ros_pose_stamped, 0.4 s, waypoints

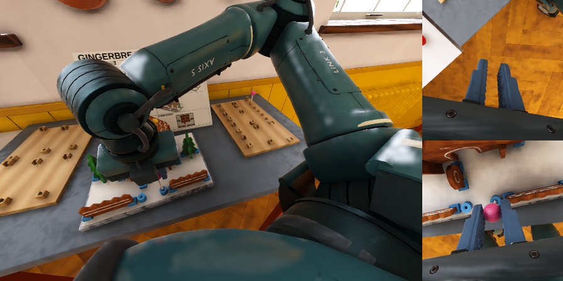R 314 -35 94, 23 -4 -97, -21 -98 -1, 22. L 348 390 291, 0 1 -100, -94 -35 0, 15. Base. Head -32 43. Camera 100 -44 364, 62 -39 -68, -53 -85 0
right_pose: {position: {x: 0.3144, y: -0.0353, z: 0.0941}, orientation: {x: 0.987, y: -0.103, z: 0.119, w: 0.007}}
right_gripper: {position: 0.0217}
left_pose: {position: {x: 0.3479, y: 0.3904, z: 0.2914}, orientation: {x: -0.820, y: 0.572, z: 0.002, w: 0.003}}
left_gripper: {position: 0.0146}
base: {forward: 0.0000, left: 0.0000, turn_left: 0.000}
head: {pan: -0.563, tilt: 0.746}

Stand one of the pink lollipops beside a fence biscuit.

right_pose: {position: {x: 0.3142, y: -0.0369, z: 0.0844}, orientation: {x: 0.987, y: -0.103, z: 0.120, w: 0.007}}
right_gripper: {position: 0.0189}
left_pose: {position: {x: 0.3483, y: 0.3905, z: 0.2914}, orientation: {x: -0.820, y: 0.572, z: 0.002, w: 0.003}}
base: {forward: -0.0002, left: 0.0003, turn_left: 0.000}
